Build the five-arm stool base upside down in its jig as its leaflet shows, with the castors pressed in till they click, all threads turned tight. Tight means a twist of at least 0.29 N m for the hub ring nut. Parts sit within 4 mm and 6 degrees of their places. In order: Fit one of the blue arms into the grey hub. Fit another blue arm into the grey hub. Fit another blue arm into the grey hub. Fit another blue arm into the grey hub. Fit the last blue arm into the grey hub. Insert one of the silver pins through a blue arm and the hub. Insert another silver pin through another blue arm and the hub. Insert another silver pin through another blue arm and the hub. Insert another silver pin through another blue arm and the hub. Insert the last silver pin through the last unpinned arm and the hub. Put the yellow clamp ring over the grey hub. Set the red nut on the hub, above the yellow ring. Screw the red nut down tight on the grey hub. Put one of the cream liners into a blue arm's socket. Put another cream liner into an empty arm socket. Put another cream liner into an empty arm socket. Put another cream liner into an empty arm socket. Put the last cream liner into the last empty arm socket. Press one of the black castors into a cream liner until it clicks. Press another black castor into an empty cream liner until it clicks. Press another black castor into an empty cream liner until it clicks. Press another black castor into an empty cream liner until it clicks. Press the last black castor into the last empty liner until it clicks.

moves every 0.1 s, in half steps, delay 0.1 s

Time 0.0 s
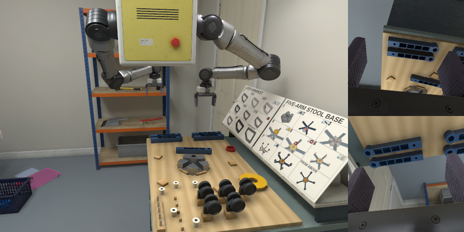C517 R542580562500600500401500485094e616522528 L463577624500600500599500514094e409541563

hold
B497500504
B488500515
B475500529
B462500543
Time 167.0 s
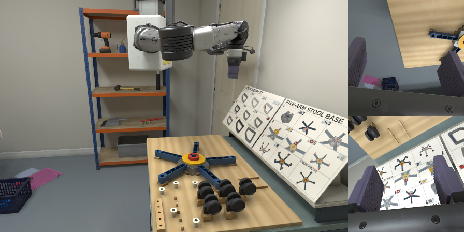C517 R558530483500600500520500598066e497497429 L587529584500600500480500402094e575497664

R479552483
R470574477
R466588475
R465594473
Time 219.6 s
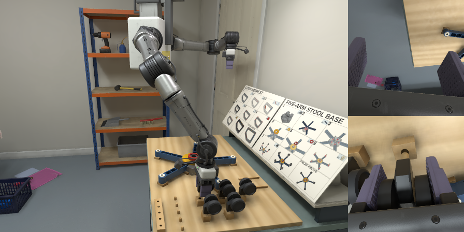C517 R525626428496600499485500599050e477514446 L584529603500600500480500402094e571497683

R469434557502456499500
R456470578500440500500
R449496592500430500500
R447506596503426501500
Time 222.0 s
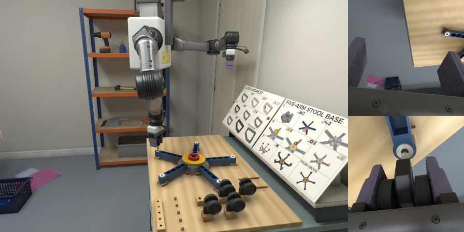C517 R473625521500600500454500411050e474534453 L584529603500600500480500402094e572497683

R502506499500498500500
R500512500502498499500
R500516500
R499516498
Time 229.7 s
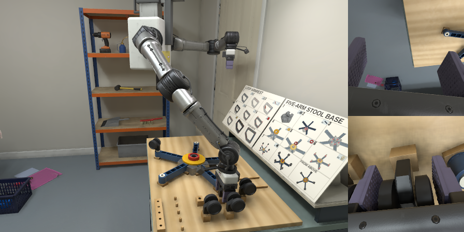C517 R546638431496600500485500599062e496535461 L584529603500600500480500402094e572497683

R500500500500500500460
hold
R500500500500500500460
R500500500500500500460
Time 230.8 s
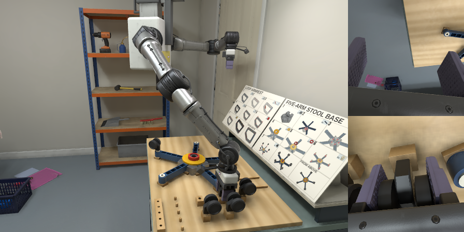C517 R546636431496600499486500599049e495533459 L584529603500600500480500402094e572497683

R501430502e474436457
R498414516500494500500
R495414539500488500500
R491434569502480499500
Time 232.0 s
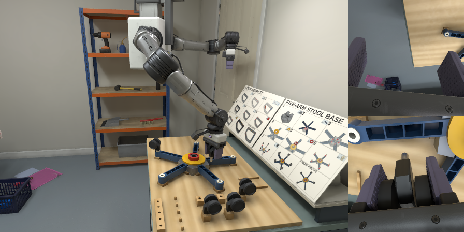C517 R541616477498600498441501581049e487517449 L584529603500600500480500402094e572497683

R487506605502468499500e534520518
R488506607502466499500
R488506607500466500500
R486506608500468500500
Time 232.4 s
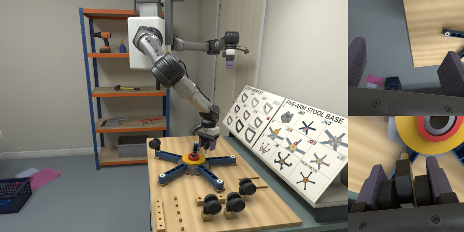C517 R538617501499600499422500563049e495523454 L584529603500600500480500402094e572497683

R485506607502468499500
R485506607503468501500e551534543
R485506607503468501500e555534550
R488506607502468499500e555536557
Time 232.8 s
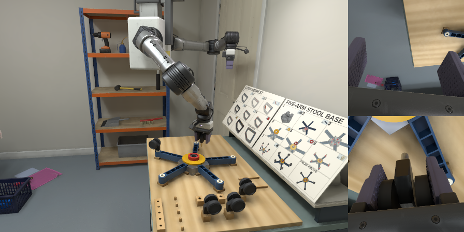C517 R534619524500600499410500543049e506531463 L584529603500600500480500402094e572497683

R485508607502466499500e554538562
R487510596500470500500
R490514574500478500500
R493518546500486500500
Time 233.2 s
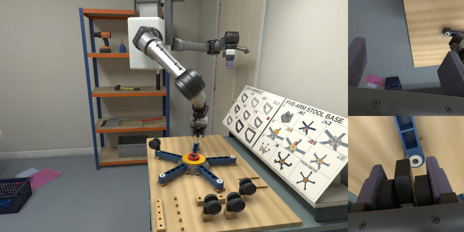C517 R532621546500600500402500521049e516538476 L584529603500600500480500402094e572497683

R496520519
R499516503
hold
hold
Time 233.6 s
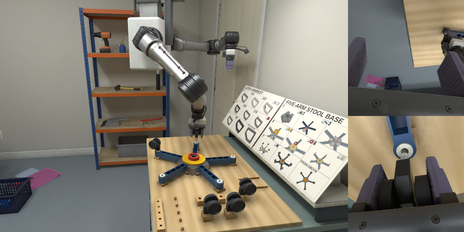C517 R531625550500600499401500516049e516541479 L584529603500600500480500402094e572497683

hold
R501506502
R501514502
R501516502
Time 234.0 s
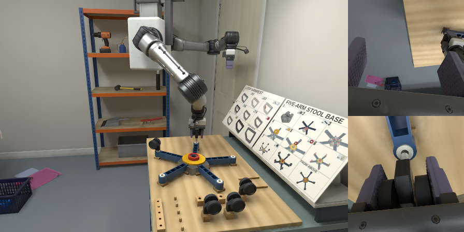C517 R531626550500600500401500516049e516542480 L584529603500600500480500402094e572497683

R500516500
R502514499
R502512499
R500506500
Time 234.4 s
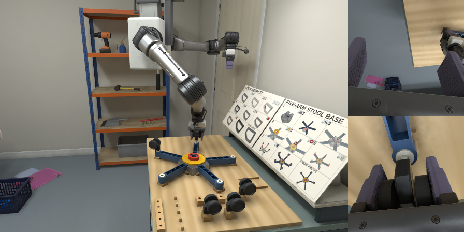C517 R531629550500600500401500516049e516543481 L584529603500600500480500402094e572497683

hold
hold
R500500500
R500502500
R500508500
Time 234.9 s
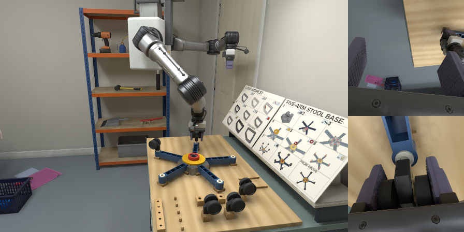C517 R531630550500600500401500516049e516543481 L584529603500600500480500402094e572497683

R500514500
R500520500
R500522500
R500524500
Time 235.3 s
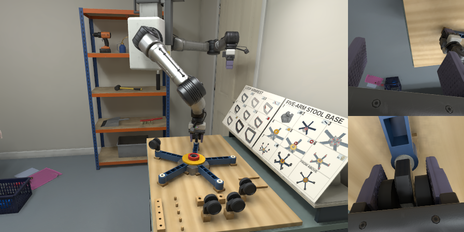C517 R531632550500600500401500516049e516545482 L584529603500600500480500402094e572497683

R500530500
hold
R500526500
R499510498
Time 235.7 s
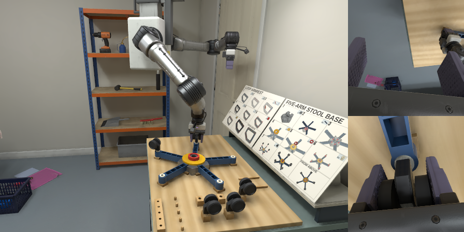C517 R531632550500600500401500516049e515545482 L584529603500600500480500402094e572497683

R499494498
R500492500
hold
R502492499500500500500
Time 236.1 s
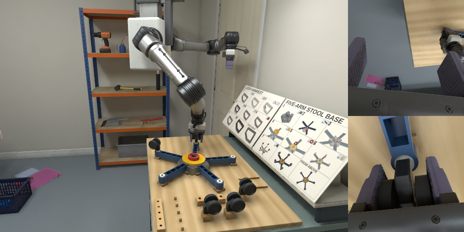C517 R531632550500600500401500516049e515545481 L584529603500600500480500402094e572497683

hold
R502492499500500500513
hold
hold
hold
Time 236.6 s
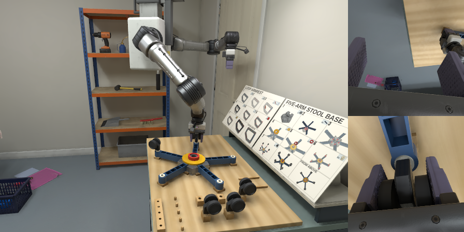C517 R531632550500600500401500516049e515544481 L584529603500600500480500402094e572497683

hold
hold
R497500499
R499488498e506490498
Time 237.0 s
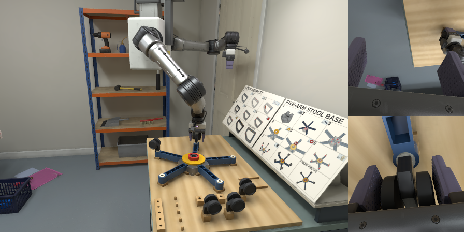C517 R531631550500600500401500516062e515544481 L584529603500600500480500402094e572497683

R502470499
R502442499
R501420494500502500500
R508412473500510500500
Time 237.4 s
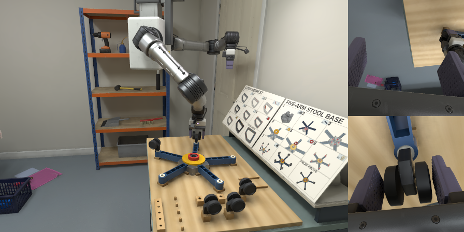C517 R531622550500600500401500516062e517538477 L584529603500600500480500402094e572497683

R518416449500520500500
R524424433500526500500e477438441
R526432424500530500500
R530438419499532503500
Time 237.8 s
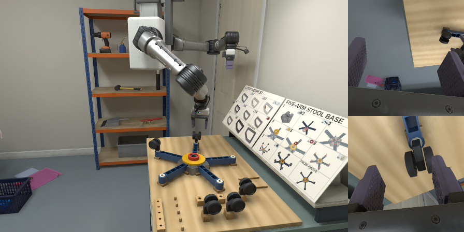C517 R535604538501600500405501531062e511525464 L584529603500600500480500402094e571497683

R529440418499534503500
R530442417500534500500
R530444417500534500500
R530448417500532500500
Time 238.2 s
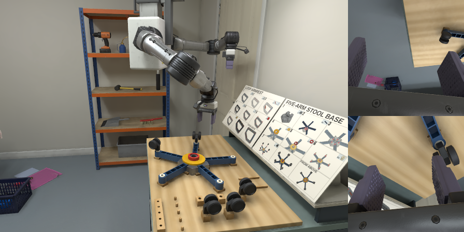C517 R542591520500600500416500554062e501514454 L584529603500600500480500402094e572497683

R528456423500530500500
R520470443500522500500
R512484465499514498500
R507496486
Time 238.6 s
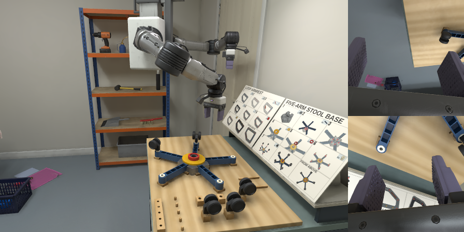C517 R547582506500600501428500570062e494509449 L584529603500600500480500402094e571497683

R502500496500502500500
hold
R500500500
B500498500
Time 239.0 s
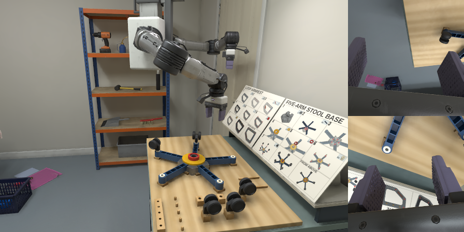C517 R547582505500600500430500571062e494509449 L584529603500600500480500402094e572497683

B503490500
B509477500
B514463500
B516455500
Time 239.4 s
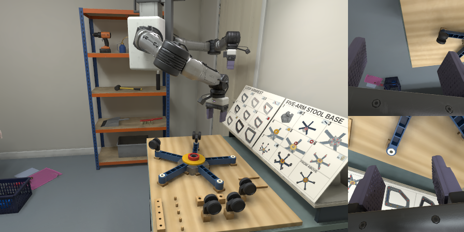C517 R549582496500600500429500571062e495509440 L586529594500600500480500402094e573497674

B515456500
B513465500
B508481500
hold
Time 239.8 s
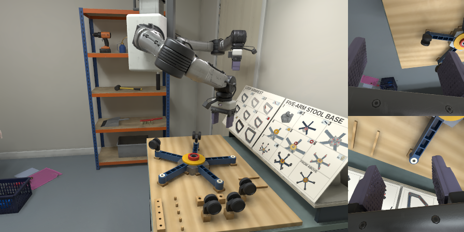C517 R552582478500600500429500571062e498509424 L588529577500600500480500402094e576497657

hold
hold
hold
hold
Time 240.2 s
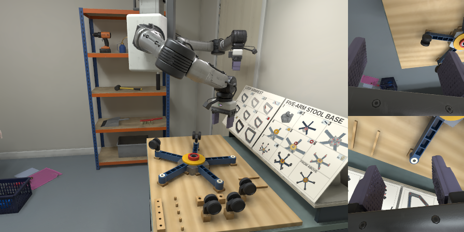C517 R551582480500600500429500571062e497509424 L588529578500600500480500402094e575497658

hold
hold
hold
R503504491500504500500
R509510477500510500500
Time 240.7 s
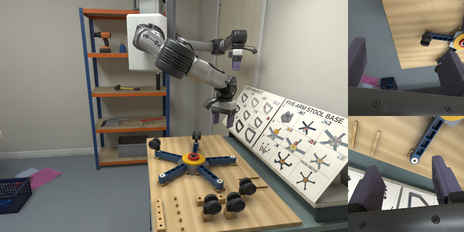C517 R551582480500600500430500571062e497509424 L588529578500600500480500402094e575497658

R516524456498518501500
R522540439498524501500
R527550429498528501500
R529556425498530501500
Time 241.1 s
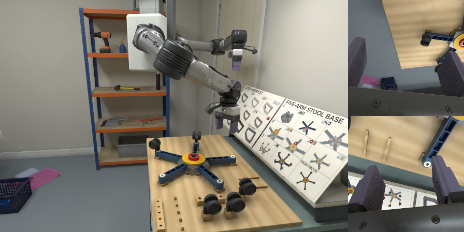C517 R555589469499600500441500581062e495511424 L588529578500600500480500402094e575497658

R529558425498530501500
R527558426499530503500
R527558426498530501500
R527558426498530501500
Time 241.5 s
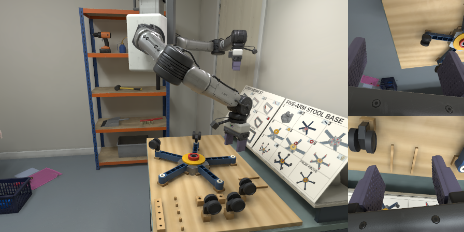C517 R561601453497600499461499592062e497515426 L588529578500600500480500402094e575497658

R527560429498528501500e525526519
R527560433498526501500e530528523
R521552449500520500500e527528523
R512542468500514500500
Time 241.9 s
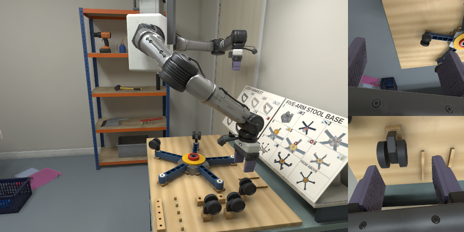C517 R567614438496600500481500598062e503522430 L588529578500600500480500402094e575497658

R506530484
R502522496
R501510502
hold
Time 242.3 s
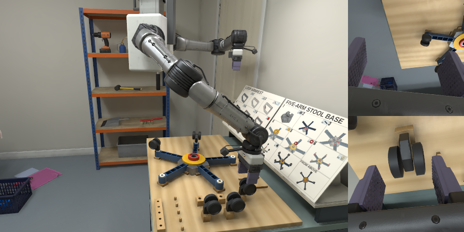C517 R568620435496600500485500599062e505525433 L588529578500600500480500402094e575497658

hold
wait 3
R498500501
hold
hold
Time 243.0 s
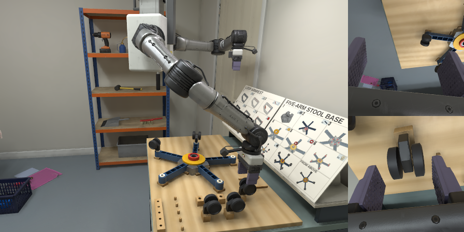C517 R568620435496600500485500599062e505525433 L588529578500600500480500402094e575497658

hold
R500512500500502500500
R499526498
R498538501
R498546501
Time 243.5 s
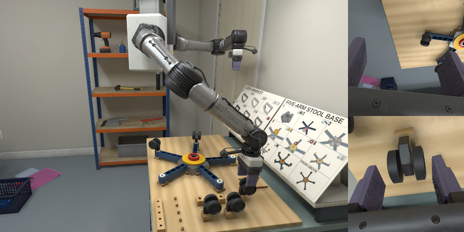C517 R568624435496600500486500599062e506528435 L588529578500600500480500402094e575497658

R497550499
R497548499
R500540500
R500530500
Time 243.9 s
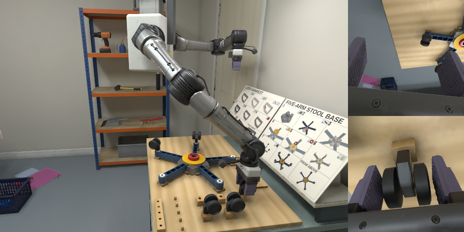C517 R567635435496600500486500599062e508535440 L588529578500600500480500402094e575497658

R500516500
hold
hold
hold
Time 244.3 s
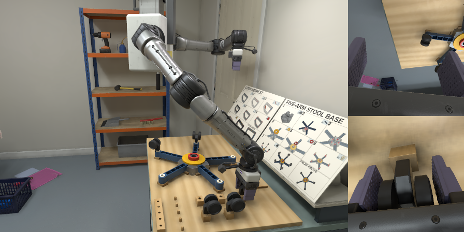C517 R567638435496600500486500599062e509536442 L588529578500600500480500402094e575497658

R500500500500500500460
R500500500500500500460
R500500500500500500460
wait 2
R500500500500500500460
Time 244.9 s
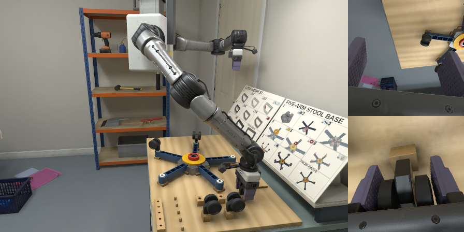C517 R567638435496600500486500599050e509536442 L588529578500600500480500402094e575497658

R500500500500500500490
R500500500500500500490
R500500500500500500490
hold
R500496500
R500484500
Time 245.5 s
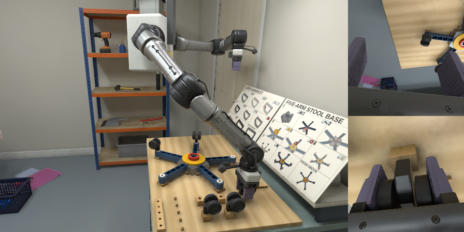C517 R567637435496600500486500599049e509536441 L588529578500600500480500402094e575497658

R500466500
R502440503
R504420509e482442459
R505410525e483438461
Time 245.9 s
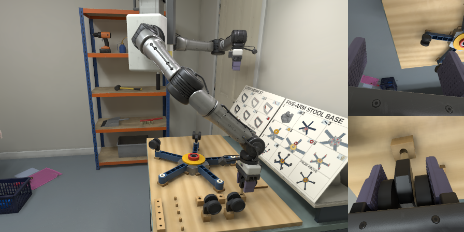C517 R568626436497600499486500599049e506528435 L588529578500600500480500402094e575497658

R505412547500500500500e486448468
R509432574e497466485
R511456594502500499500e512484499
R513482605e526502514
